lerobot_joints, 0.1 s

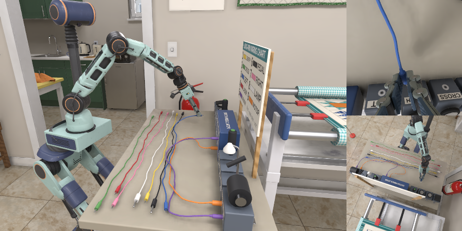R joints -21 34 27 93 -40 31 39, 543 415 82, 42 26 -87, -52 85 0, 11. Torso joints 234. Base. Camera 918 -838 548, -37 86 -35, 92 39 0
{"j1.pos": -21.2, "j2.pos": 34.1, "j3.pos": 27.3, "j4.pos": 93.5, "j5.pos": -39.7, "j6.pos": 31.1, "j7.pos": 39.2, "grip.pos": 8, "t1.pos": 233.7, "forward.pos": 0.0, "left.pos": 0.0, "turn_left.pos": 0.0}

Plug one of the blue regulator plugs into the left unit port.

{"j1.pos": -26.7, "j2.pos": 35.9, "j3.pos": 20.1, "j4.pos": 90.1, "j5.pos": -41.2, "j6.pos": 33.7, "j7.pos": 51.0, "grip.pos": 0, "t1.pos": 233.7, "forward.pos": 0.1, "left.pos": 0.0, "turn_left.pos": 0.0}
